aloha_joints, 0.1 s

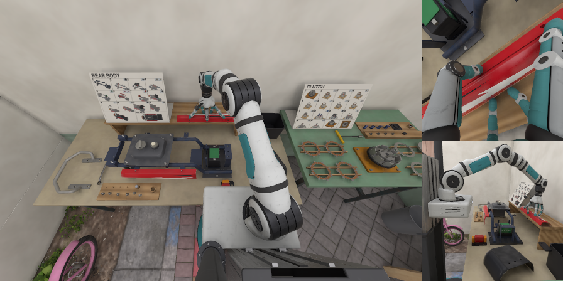R joints -18 54 66 3 67 17, 674 214 200, -12 0 -99, 99 1 -12, 68, tips 0 -43 147, 112 -37 130, 23 32 147, -25 35 147, -110 -36 132. Torso joints 713. Base. Head 0 57. Camera 13 188 906, 54 0 -84, 0 -100 0
[-0.319, 0.935, 1.155, 0.044, 1.168, 0.294, 0.43, 0.000, -0.043, 0.147, 0.112, -0.037, 0.130, 0.023, 0.032, 0.147, -0.025, 0.035, 0.147, -0.110, -0.036, 0.132, 0.713, 0.000, 0.000, 0.000, 0.001, 0.996]

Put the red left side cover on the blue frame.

[-0.319, 0.937, 1.154, 0.044, 1.168, 0.294, 0.32, 0.000, -0.035, 0.144, 0.111, -0.036, 0.131, 0.021, 0.028, 0.145, -0.021, 0.029, 0.144, -0.112, -0.037, 0.130, 0.713, 0.000, 0.000, 0.000, 0.001, 0.996]
